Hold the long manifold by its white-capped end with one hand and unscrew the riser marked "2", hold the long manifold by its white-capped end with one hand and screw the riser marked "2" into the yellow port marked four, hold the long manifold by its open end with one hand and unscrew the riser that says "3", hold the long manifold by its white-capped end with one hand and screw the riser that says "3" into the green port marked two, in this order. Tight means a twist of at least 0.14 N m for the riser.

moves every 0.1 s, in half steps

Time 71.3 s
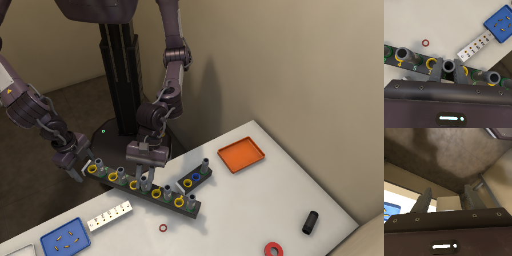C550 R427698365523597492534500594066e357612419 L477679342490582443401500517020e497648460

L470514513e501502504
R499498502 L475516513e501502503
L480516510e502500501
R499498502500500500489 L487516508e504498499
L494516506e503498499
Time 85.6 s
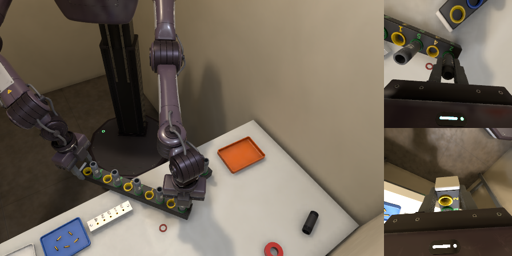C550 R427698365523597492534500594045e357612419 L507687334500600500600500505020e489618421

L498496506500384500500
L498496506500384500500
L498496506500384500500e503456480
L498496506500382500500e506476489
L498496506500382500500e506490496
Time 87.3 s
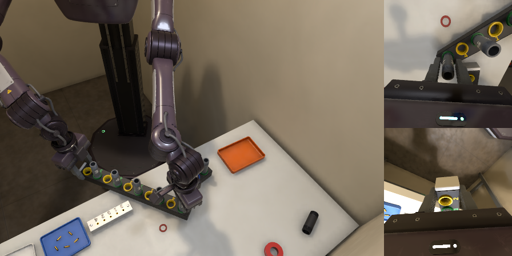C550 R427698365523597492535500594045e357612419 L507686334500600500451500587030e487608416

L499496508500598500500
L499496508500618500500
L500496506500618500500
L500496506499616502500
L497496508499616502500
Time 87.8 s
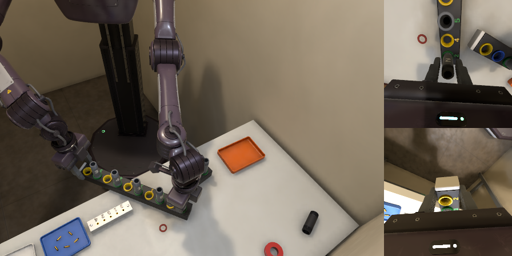C550 R427698365523597492535500594045e357612419 L507686334500600500555500583030e489617421

L497496508500618500500
L500496506500618500500
L499498504500616500500
L499498504499616502500
L499496504499618502500
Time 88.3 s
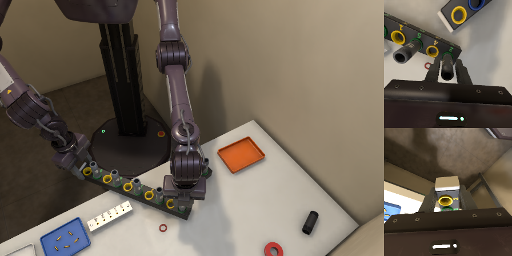C550 R427698365523597492535500594045e357612419 L507686334500600500599500486030e494620424

L499496504497616501500
L496496505500616500500
L496496507500618500500
L498494506499618502500
L498498506500616500500
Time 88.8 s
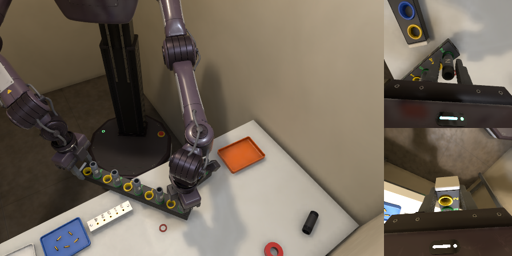C550 R427698365523597492535500594045e357612419 L507686334500600500541500409030e499614421

L498496506500616500500e505454479
L497496508500616500500e500474487
L497494508500616500500e497490495
L497496508500618500500e497496497
L497496508499618502500e497496497
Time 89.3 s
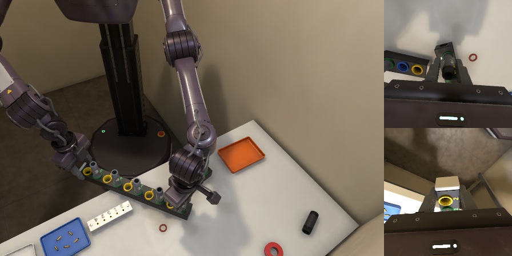C550 R427698365523597492535500594045e357612419 L507686334500600500428500431030e500608418

L497496508500608500470e496498499
L498496506500568500500e497498501
hold
hold
L497496508498500499500
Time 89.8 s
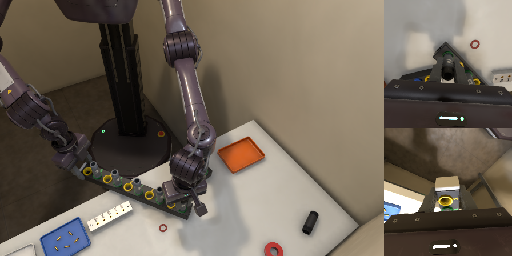C550 R427698365523597492534500594045e357612419 L507686334500600500406500465020e500609419

L497496508
L497496508500492500500
L497496508500450500500
L497496508500406500500
L498496506500386500500
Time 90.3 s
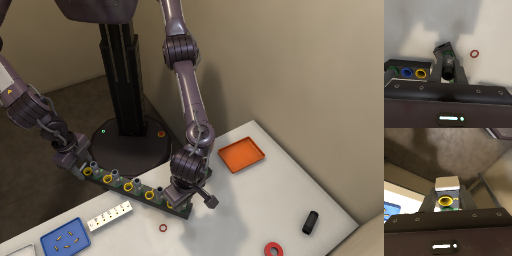C550 R427698365523597492534500594045e357612419 L507686334500600500433500426020e499613420

L496496505500382500500
L496496507500382500500
L496496507500384500500
L496496505500384500500
L496496505500382500500
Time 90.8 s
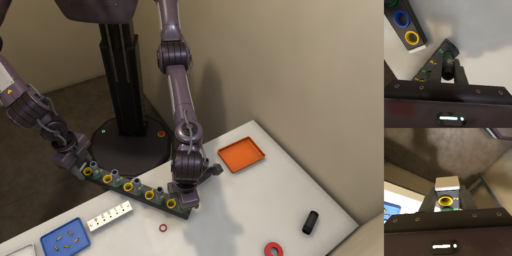C550 R427698365523597492534500594045e357612419 L507686334500600500538500407020e495620424

L496496505500384500500
L498496506500384500500
L498496506500382500500e481472476
L498496506500382500500
L499496504500384500500
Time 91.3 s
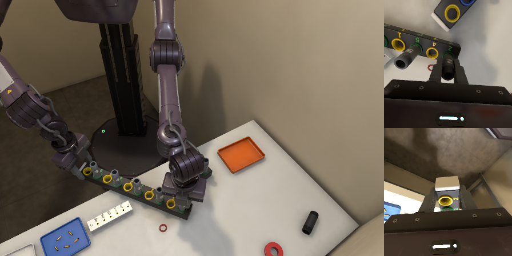C550 R427698365523597492535500594045e357612419 L507686334500600499598500482020e489619422

L499496504502384501500
L498496506500384500500
L500496506500382500500
L500496506500382500500e503464484
L500496506500384500500e506486494
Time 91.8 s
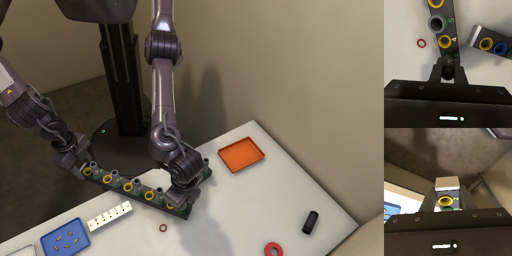C550 R427698365523597492535500594045e358612419 L507686334500600500550500587020e487608416

L499496508499384502500e505494497
L499496508499382502500e505494497
L499496508500382500500e505494497
L499496508500392500510e506490496
L499496508499432502500e506488496
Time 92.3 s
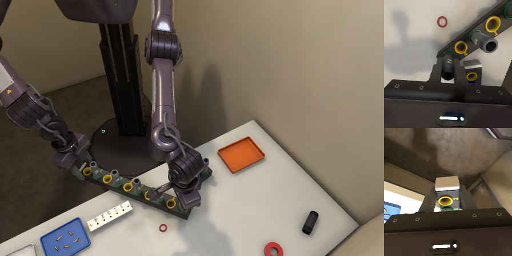C550 R427698365523597492534500594045e357612419 L507686334500600500451500587020e487608416

L499496508500476500500e506492496
L499496508500496500500e503494497
hold
hold
hold
hold
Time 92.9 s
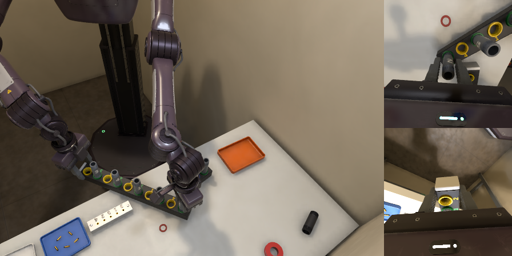C550 R427698365523597492534500594045e357612419 L507686334500600500446500584030e487608416

L498496506500550500500
L500496506500600500500
L499496508500616500500
L499496510500618500500
L499496508500618500500
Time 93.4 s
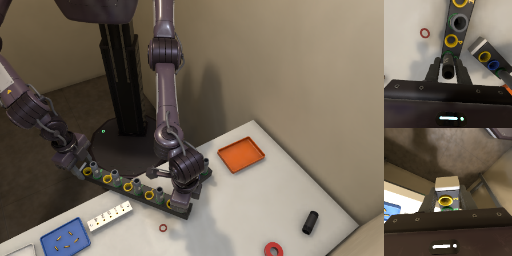C550 R427698365523597492534500594045e357612419 L507686334500600500536499593030e488615420

L498498506499616502500
L498498506499616502500
L500498506500616500500
L498496506498618499500
L498496506499616502500
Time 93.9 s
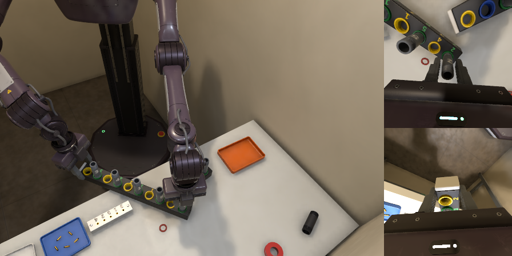C550 R427698365523597492534500594045e357612419 L507686334501600500600499508030e492621424

L498496506499616502500
L497496503499616502500
L497498503500616500500
L497496503500618500500
L498496506500618500500
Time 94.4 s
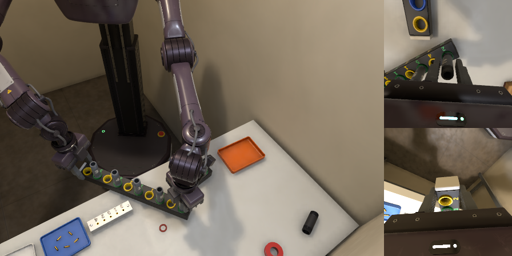C550 R427698365523597492534500594045e357612419 L507686334500600500551500414030e498616422

L497494508499616502500
L497494508499616502500
L497496508500616500500e501468485
L498496506500616500500e497486495
L497496508500618500500e497496497
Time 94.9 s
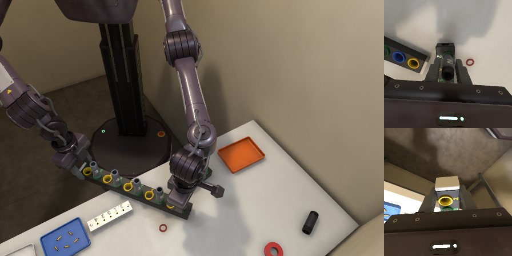C550 R427698365523597492534500594045e357612419 L507686334500600500446500416030e500608418

L497496508500618500500e497496497
L497496508500610500470e497488495
L496496507499568502500
hold
L497496508498502499500
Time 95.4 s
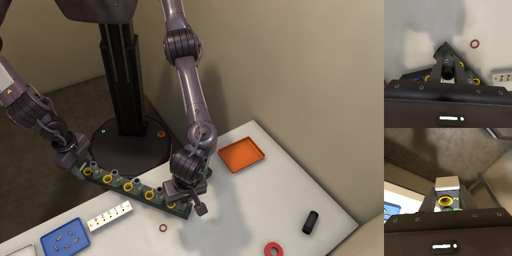C550 R427698365523597492534500594045e357612419 L507686334500600500406500465020e500607418

hold
hold
L498496506500492500500
L498496506500450500500
L497496508500406500500
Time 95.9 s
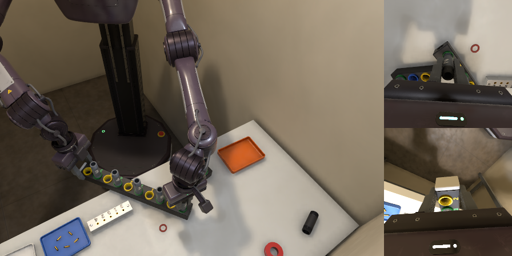C550 R427698365523597492534500594045e357612419 L507686334500600500418500442020e500608418

L497496508500386500500e487536514
L497496508500384500500e482536515
L496496507500382500500
L496496507501382498500
L496496507501384498500
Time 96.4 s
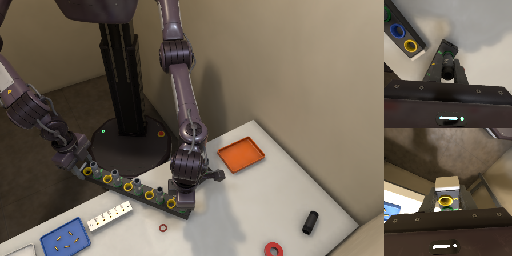C550 R427698365523597492534500594045e357612419 L507686334500600500516500401020e496619423

L496496505500384500500
L496496505500382500500
L496496505500384500500
L498496506500384500500
L498496506500384500500
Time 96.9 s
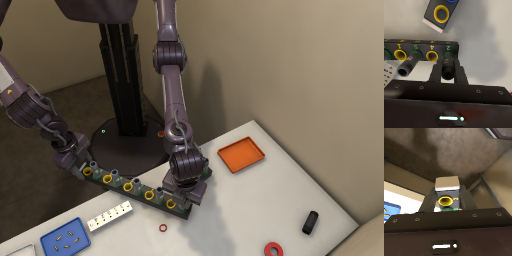C550 R427698365523597492534500594045e357612419 L507686334500600500592500461020e491621424

L499496504500382500500
L499496504500382500500
L498496506500384500500
L500496506500384500500
L500496506500382500500
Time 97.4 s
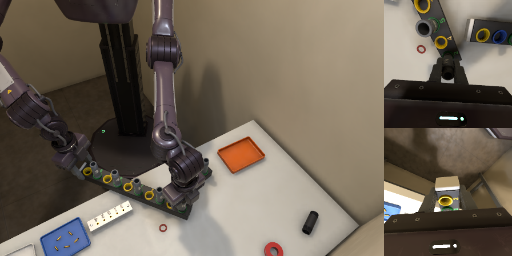C550 R427698365523597492535500594045e358612419 L507686334500600500568500574020e487613419

L500496506500382500500e501456479
L500496506500384500500e504476489
L500496506500384500500e506490496
L500496506500382500500e505494497
L499496508500390500510
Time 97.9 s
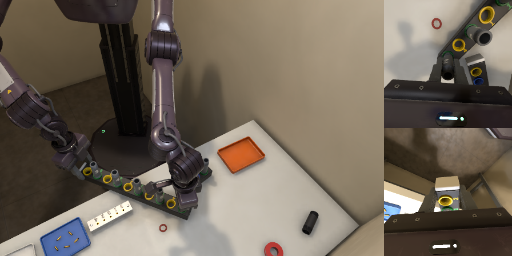C550 R427698365523597492534500594045e357612419 L507686334500600500474500597020e487608416

L499496508500432500500e504488495
Le504496499
hold
hold
hold
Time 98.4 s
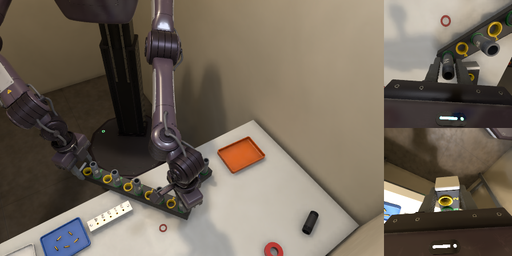C550 R427698365523597492534500594045e357612419 L507686334500600500447500585030e487608416

L499496508500550500500
L499496508499598502500
L499496508499616502500
L499496508498618499500
L499498508498618499500
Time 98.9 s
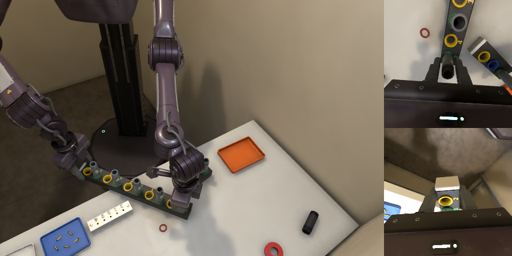C550 R427698365523597492534500594045e357612419 L507686334500600500536500593030e488616420

L498498506500618500500
L499496504500616500500
L499496504500616500500
L498498506499616502500
L498496506499616502500
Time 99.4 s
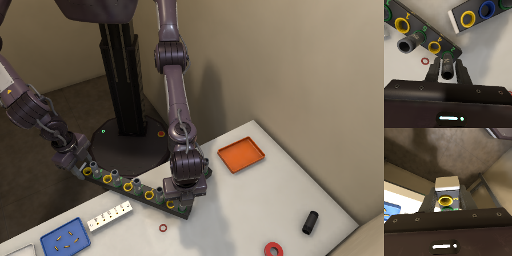C550 R427698365523597492534500594045e357612419 L507686334500600500600500509030e493621424

L498498506500616500500
L498498506500618500500
L499496504499618502500
L497496503499616502500
L498496506500616500500
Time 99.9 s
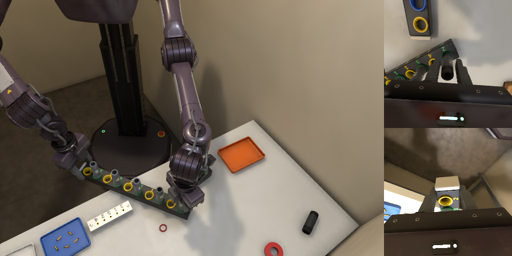C550 R427698365523597492534500594045e357612419 L507686334500600500561500420030e498616422

L497496508500616500500
L497494508499616502500
L496494507499618502500e503466484
L498496506500618500500e497482490
L497498508500616500500e495494496
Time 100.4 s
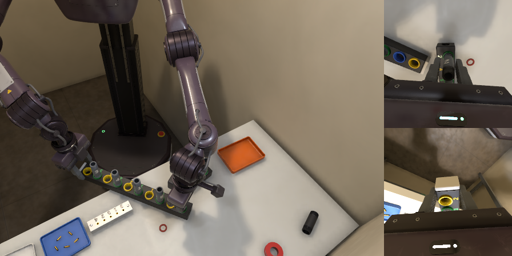C550 R427698365523597492534500594045e357612419 L507686334500600500445500416030e501608418

L496496507500616500500e498496499
L497494508500610500470e495496496
L498496506500568500500e498496499
L498496506498524499500
hold
